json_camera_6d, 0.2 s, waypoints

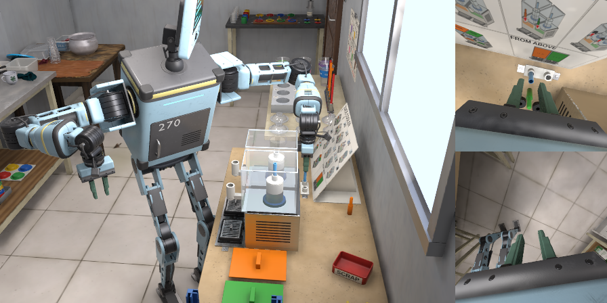R -431 141 1527, 3 87 50, -86 28 -43, 29. L 330 62 1897, 3 87 50, -13 50 -86, 30. Base. Camera 1109, -3 -87 -50
{"right": {"position": [-0.431, 0.141, 1.527], "rotation": [0.514, 0.414, -0.751, -0.857, 0.279, -0.433], "gripper": 0.029}, "left": {"position": [0.330, 0.062, 1.897], "rotation": [0.991, 0.036, -0.131, -0.132, 0.497, -0.858], "gripper": 0.030}, "base": [0.000, 0.000, 0.000]}

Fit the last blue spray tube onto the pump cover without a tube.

{"right": {"position": [-0.432, 0.142, 1.528], "rotation": [0.514, 0.415, -0.751, -0.857, 0.279, -0.433], "gripper": 0.029}, "left": {"position": [0.334, 0.104, 1.921], "rotation": [0.991, 0.042, -0.127, -0.131, 0.496, -0.858], "gripper": 0.029}, "base": [0.000, 0.000, 0.000]}
